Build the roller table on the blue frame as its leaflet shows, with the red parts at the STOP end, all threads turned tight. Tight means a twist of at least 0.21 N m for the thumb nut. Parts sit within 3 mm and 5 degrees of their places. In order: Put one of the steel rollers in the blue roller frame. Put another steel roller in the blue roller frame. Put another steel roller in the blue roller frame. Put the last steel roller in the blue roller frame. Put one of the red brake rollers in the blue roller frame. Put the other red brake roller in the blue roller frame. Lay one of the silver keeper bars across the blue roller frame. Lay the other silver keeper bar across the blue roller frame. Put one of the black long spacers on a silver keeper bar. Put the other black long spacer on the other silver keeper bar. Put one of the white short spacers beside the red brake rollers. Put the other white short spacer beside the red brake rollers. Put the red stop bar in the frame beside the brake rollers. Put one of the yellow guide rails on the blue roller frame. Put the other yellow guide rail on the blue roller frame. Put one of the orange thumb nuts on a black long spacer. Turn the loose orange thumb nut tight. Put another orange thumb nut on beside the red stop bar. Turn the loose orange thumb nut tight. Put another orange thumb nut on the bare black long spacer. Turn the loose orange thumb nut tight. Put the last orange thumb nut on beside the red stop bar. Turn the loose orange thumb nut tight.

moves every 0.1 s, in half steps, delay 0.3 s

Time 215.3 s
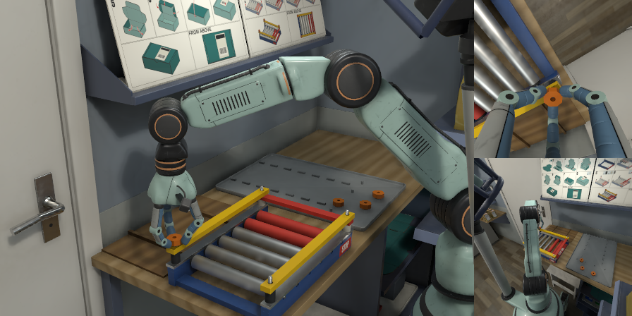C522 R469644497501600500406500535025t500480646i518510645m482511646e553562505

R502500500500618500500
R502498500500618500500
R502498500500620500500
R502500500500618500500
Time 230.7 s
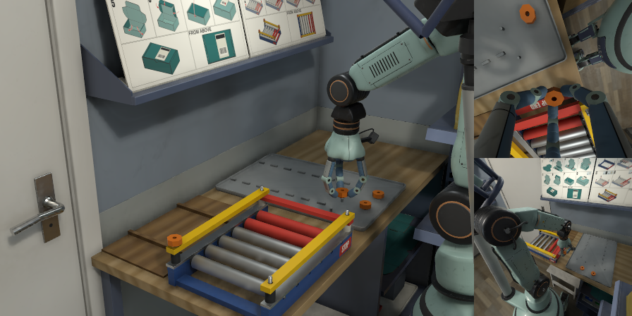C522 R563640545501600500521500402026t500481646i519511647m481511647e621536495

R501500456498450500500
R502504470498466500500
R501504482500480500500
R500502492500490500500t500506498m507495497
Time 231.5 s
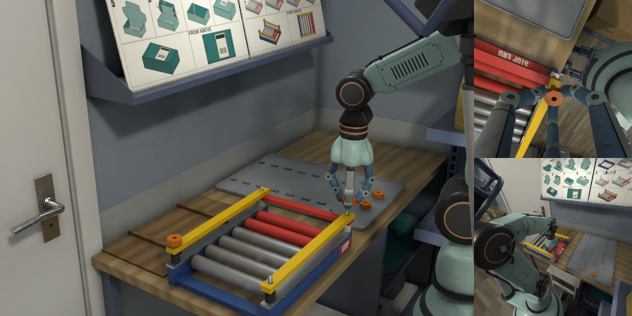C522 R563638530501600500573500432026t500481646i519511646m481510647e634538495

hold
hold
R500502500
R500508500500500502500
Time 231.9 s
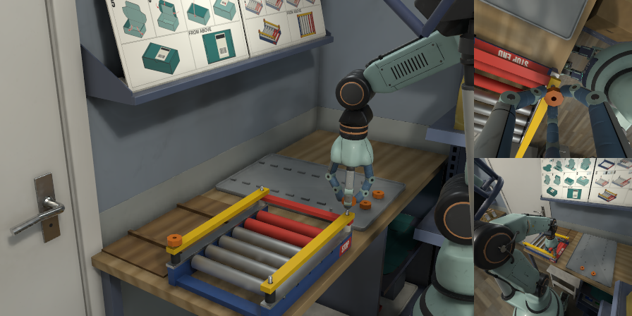C522 R564638530501600500573500432026t500481646i519511646m481510646e634538495

R498510502t500507497i492496497m506495497
R498510502500502502500
R498512500500502502500
R500512500
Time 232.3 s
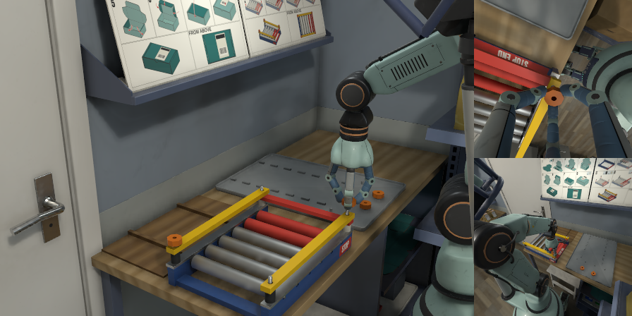C522 R563639530500600500573500432026t500481647i520510646m482510646e633537495

R500512500
R500512500
R500510500t500505498i494496498m504497498
hold
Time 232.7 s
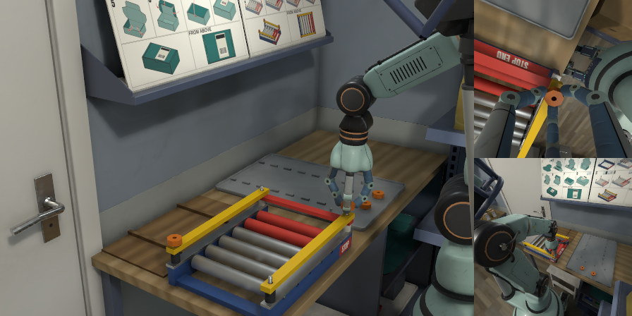C522 R563641530499600500573501431026t500481646i519511646m481510646e632537495

R500500500m505497498
Rt500506498i493495498m506497498
Ri493495497
hold
hold
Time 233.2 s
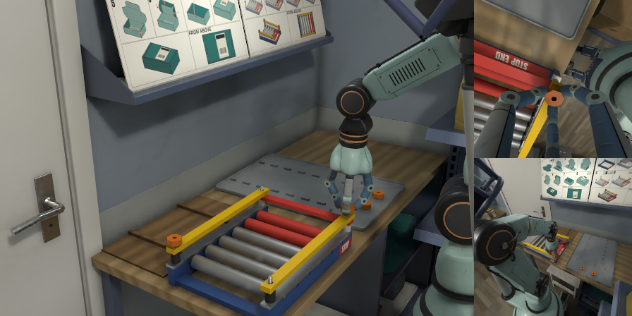C522 R563642530499600500573501431026t500481646i519511647m481510646e632537496

hold
R500500500498548500500t500507497i491494496m508495497
R500500500498598500500t500510495i488493494m511494495
R500500500498616500500m510493495
R500500498498618500500
R500500498498616500500
R500500498500616500500
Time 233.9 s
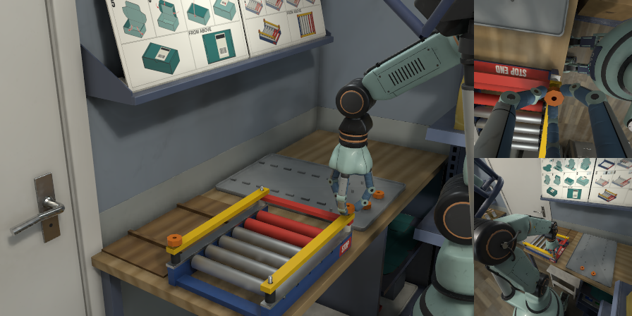C522 R563642530499600500534500406025t500481646i520510647m482510646e632537496

R500500498500618500500
R500500498498618500500
R500498498498618500500
R498498498498616500500
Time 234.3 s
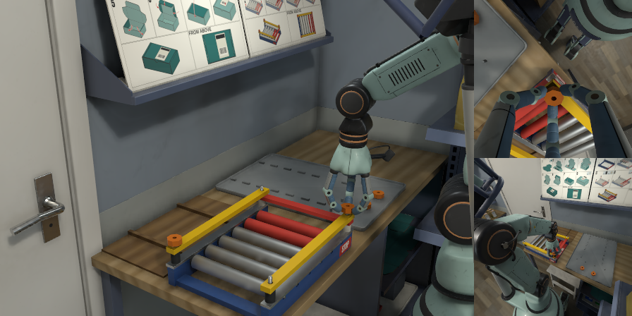C522 R563642530500600501450500414025t500481646i519510646m482510646e632537496

R498500498500616500500
R498498498500618500500
R498498498500618502500
R498498498500618502500
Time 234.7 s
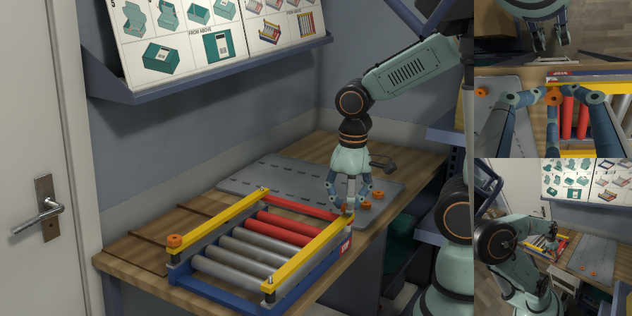C522 R564642530501600500401501484025t500481646i519510646m481509646e631537496

R498498498500618500500
R498498500500618500500
R498498500500616502500
R498498500500616502500
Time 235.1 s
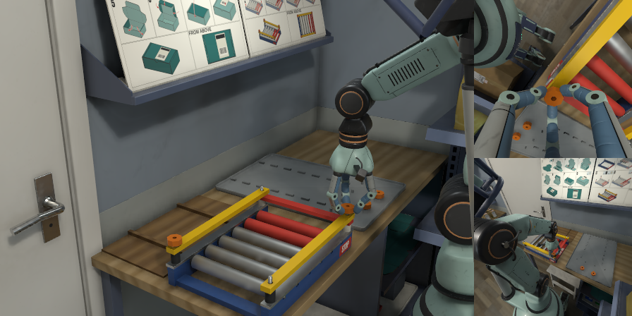C522 R564642530501600500425501566025t500481646i519510646m481509646e631537496

R498498500500618500500
R498500502500616500500
R500500502500618500500
R500498502500618500500
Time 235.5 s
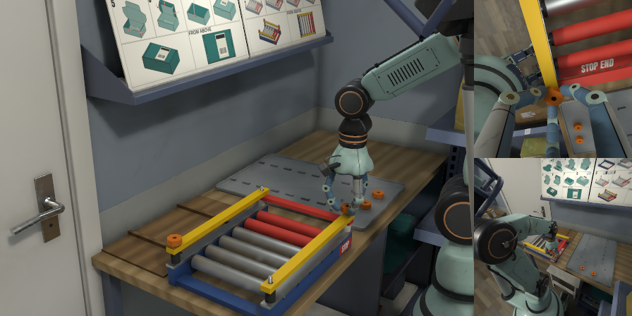C522 R564642530501600499493501600025t500481646i519510646m481510646e631537496

R500498502500616500500
R500500500502616500500
R502500500502618500500
R502498500500608500500t500508497i491495497m507496497
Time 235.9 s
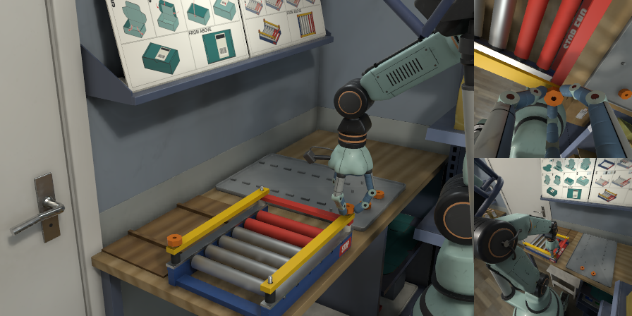C522 R563643530501600499572500569025t500481646i519510646m481509646e631537496

R502498500500572500500t500503499i497499499m502499499
R502500500500530500500t500499500i501501500m499500500
R502500500500506500500t500497500i502502500m497501500
R502500500500490500500t500497500i503502500m497502500
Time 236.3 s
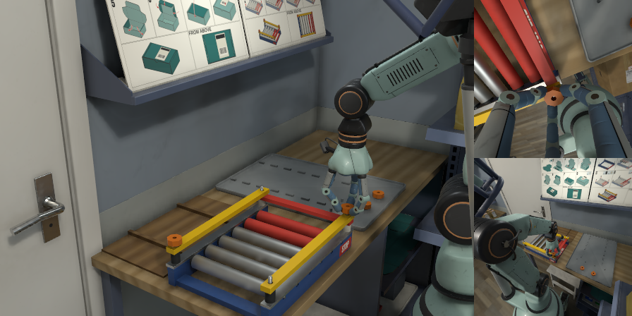C522 R563643530500600499599500484026t500480646i520510647m481510646e631537496

R500500500500448500500
R500500500500404500500i501501500m499501500
R500500500500384500500t500498500
R500500500500382500500m500501500
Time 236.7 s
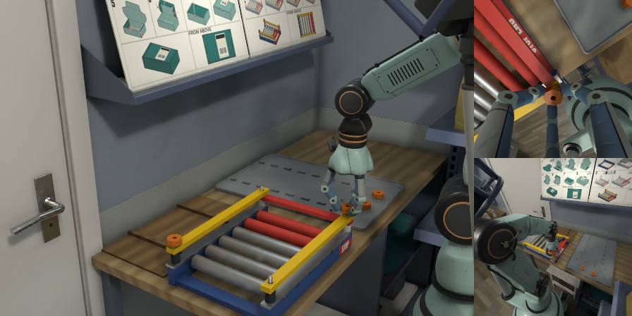C522 R563642530500600499598500481031t500477647i521511647m479511646e631537496

R500500500500384500500t500498500i500501500
R500500500500382500500
R500500500500382500500
R500500500500382500500
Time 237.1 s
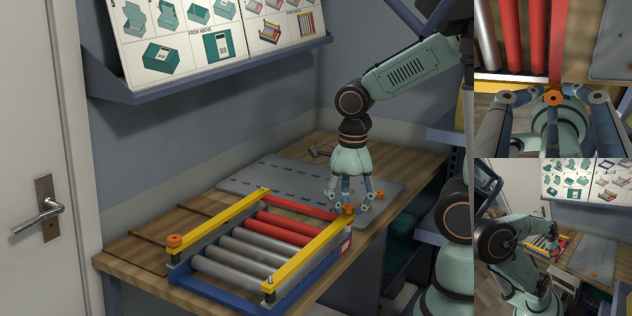C522 R563643530500600499576500565034t500475647i522512647m478512646e631537496

R500500500500380500500
R500500500500382500500
R500500500500382500500
R500500500500382500500
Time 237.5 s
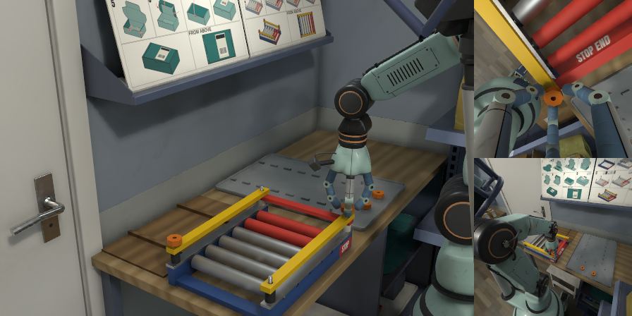C522 R563643530501600499508501600035t500474647i522513647m478512646e631537496

R500500500500382500500
R500500500500380500500
R500500500500380500500
R500500500502382500500
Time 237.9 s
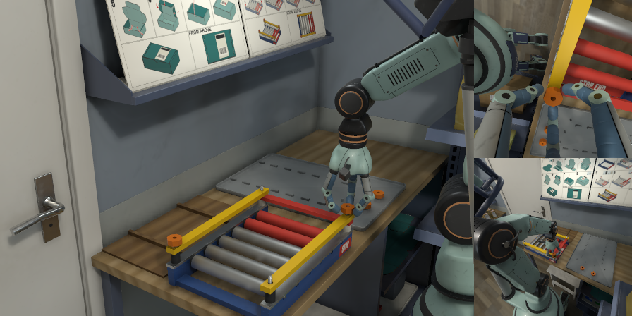C522 R563643530500600500420501561035t500474647i523513647m478513646e631537496

R500500500502382500500
R500500500500382498500
R500500500500382498500
R498500500500382500500
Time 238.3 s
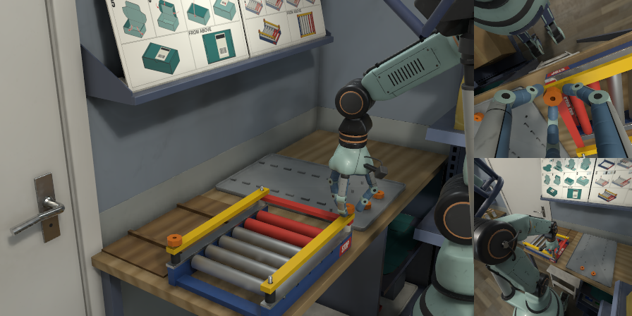C522 R563642530500600500403500475035t500474647i523513647m478513646e632537496

R500500500500384500500
R500500500500382500500
R500500500500380500500
R500500500500382500500t500505500i495497500m503498501
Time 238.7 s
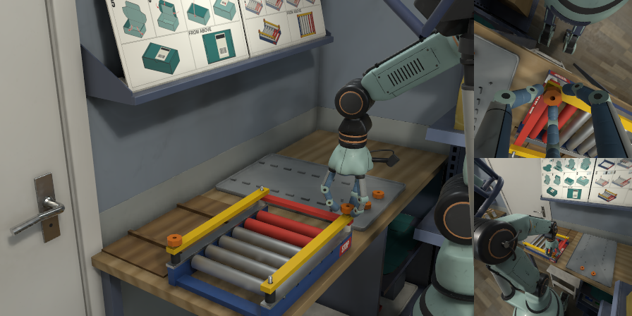C522 R563642530500600500458500409035t500474647i523513647m478513646e631537496

R500500500500382500500
R500500500500388500500t500505500m504498500
R500500500500430500500t500501499i498499499m502499499
R500500500500476500500t500504498i494496497m506497497
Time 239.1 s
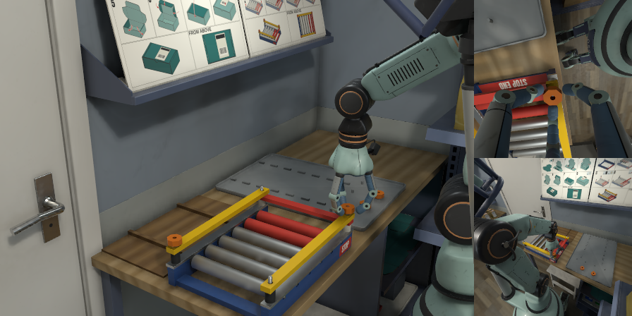C522 R563643530500600499544499410032t500476647i521512647m479512647e631537496

Rt500508496i490492494m510495495
Rt500510496i488491494m511494495
R500498500500508500500t500506498i493493496m506497497
R500498500500548500500
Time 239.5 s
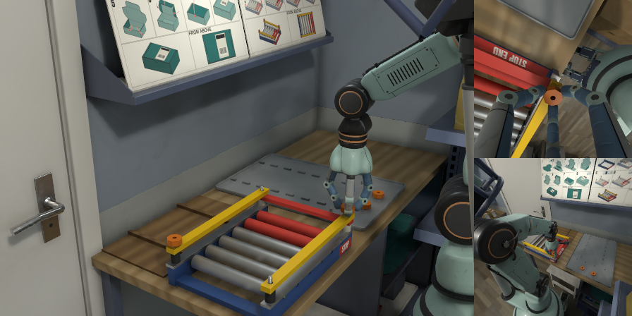C522 R563643530500600499577499436027t500478646i518512647m482510646e631537496

R500498502500594500500
R500498502500616500500m505496498
R500500500500618500500t500507497i492494496m506495497
R500500500500618500500t500508497i490493495m508494496
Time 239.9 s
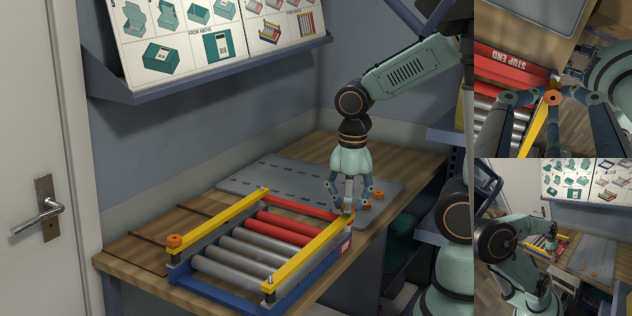C522 R563643530500600499566499425026t500478646i518511646m483511646e631537496

R502498500500618500500t500509496i489492494m509493495
R502498500500618500500
R502500500500618500500
R502498500500618500500
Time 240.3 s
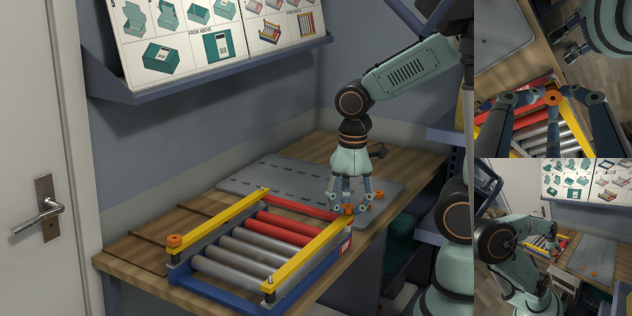C522 R563643530500600499474499403026t500479646i518511646m483511646e631537496

R502498500500618500500
R502498500498618500500
R502498500498618500500
R502498500500618500500
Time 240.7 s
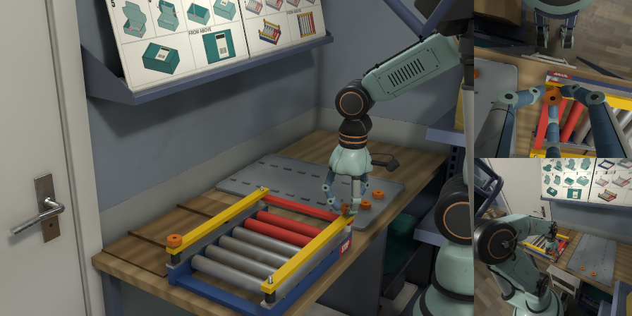C522 R563643530500600500408500460025t500479646i518511646m483511646e631537496

R502498498500620500500m508492496
R502498498500620500500
R500498498498618500500
R500498498500618500500
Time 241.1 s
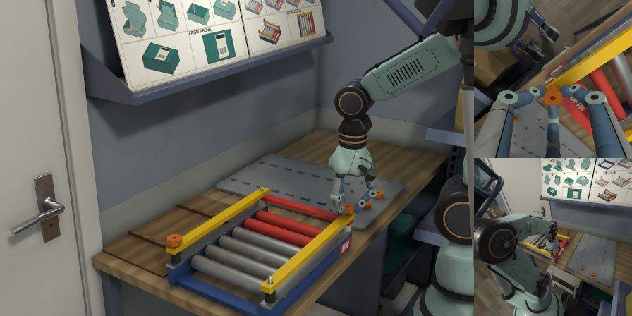C522 R563643530500600500406500535025t500479646i518511646m483511646e631537496

R500498498500620500500
R500498498500618502500
R500498498500618502500
R500498498500620500500
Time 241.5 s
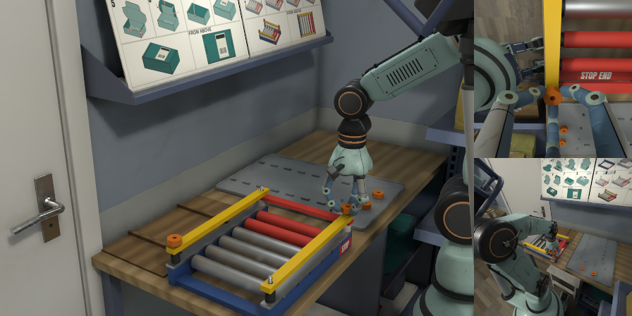C522 R563643530501600500469501595025t500479646i518511646m483510646e631537497

R500500500500620500500
R498498500500618500500
R498498498500620502500
R498500500500618502500i490491494
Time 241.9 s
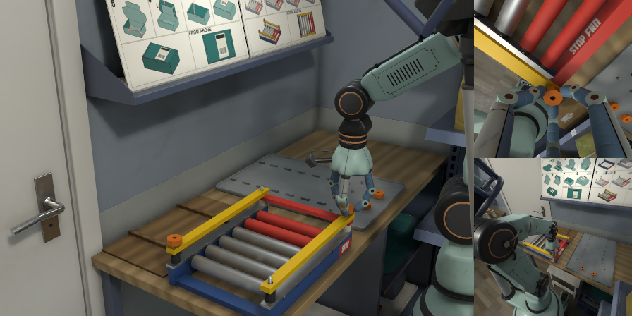C522 R564643530501600499555500584025t500479646i518511646m483510646e631537496

R498498500500612500500t500507497i493493496m506494497
R498498500500572500500t500502499i498498499m502498499
R498498500500530500500t500499500i501501500m499501500
Rt500497500i502502500m497501500
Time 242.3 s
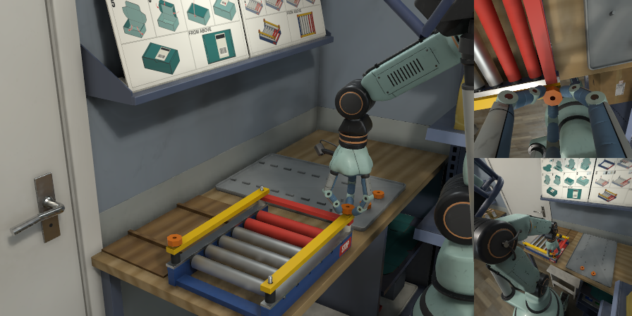C522 R564643530500600499600500500025t500479646i518511646m483510646e631537496

R500500502500490500500t500497500i502501500m497501500
R500500500500448500500
R500500500500404500500t500499500
R500500500500384500500i501500500m499500500
